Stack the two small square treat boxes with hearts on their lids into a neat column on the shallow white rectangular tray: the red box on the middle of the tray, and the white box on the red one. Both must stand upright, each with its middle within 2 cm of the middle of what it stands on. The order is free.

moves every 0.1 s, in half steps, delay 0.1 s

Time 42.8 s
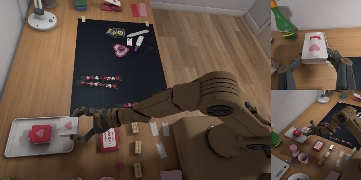C560 R475633284411545490489500599051t500465622i510530623m490530623e554563285

R499502503
hold
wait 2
R485500500
R466502497
R444508495
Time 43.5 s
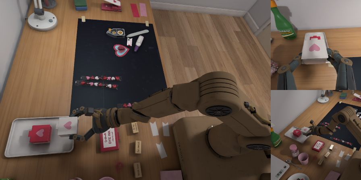C560 R474634285411545490489500599051t500465622i510530623m490530623e554564285

R428512493498502501500
R425516492
R430522492
R442526496500502500500
R457526496
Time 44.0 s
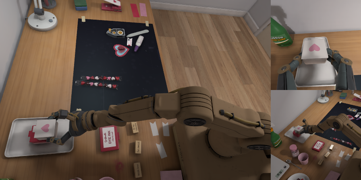C560 R456638282411545491490500599051t500465622i510530623m490530623e547578283

R476520499
R490512502
hold
hold
R498500501t500512499i500491499m500491499
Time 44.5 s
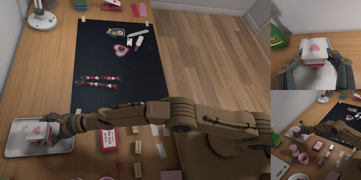C560 R450642282411545491490500600051t500465622i510530623m490530623e545588283

Rt500504500i500497500m500497500
Rt500499500i500501500m500501500
R499500503t500499500i500501500m500501500
Rt500498500i500502500m500502500
R501498502t500498500i500502500m500502500
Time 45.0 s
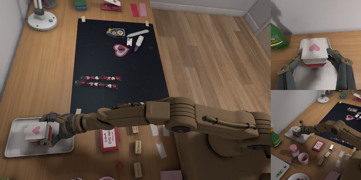C560 R449642282411545491490500600055t500463622i510532623m490532623e545588283

R503496501t500495500i500507500m500507500
R507492501t500490500i500513500m500512500
R519480503t500485500i500517500m500517500
R533466506501500497500t500483500i500519500m500519500
R551450507501500491500t500483500i500517500m500515500
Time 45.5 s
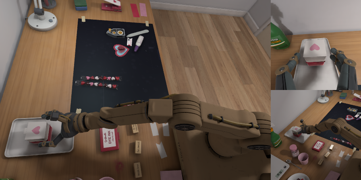C560 R452639282411545491491500600081t500451623i510546624m490546624e545584283

R561440507501500487500i500514499m500514499
R561442506501500487500
R554452504501500487500
R538468504
R523482504500500494500
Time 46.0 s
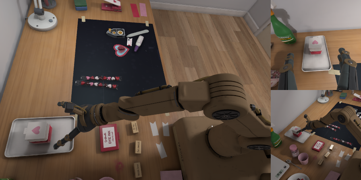C560 R467625283416554492491500600106t500436623i510562623m490563623e555561283

R510492503
hold
hold
hold
hold
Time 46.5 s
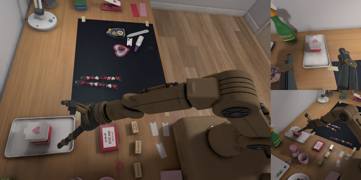C560 R469623284417556492491500600106t500436623i510563623m490563623e558558283

hold
hold
hold
hold
hold
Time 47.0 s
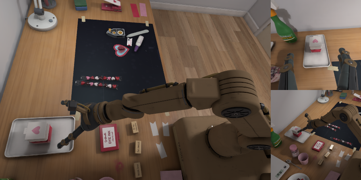C560 R469623284417556492491500600106t500436623i510563623m490563623e558558283

done
